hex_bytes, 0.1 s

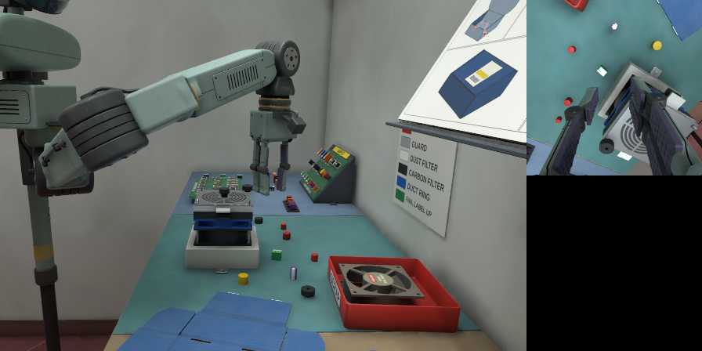R 23 188 817, 0 100 1, -82 0 -57, 38. Base. Camera 366, 1 21 98, 100 -3 0

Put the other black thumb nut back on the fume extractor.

8FC85C89E7F17FB610AE3800800800
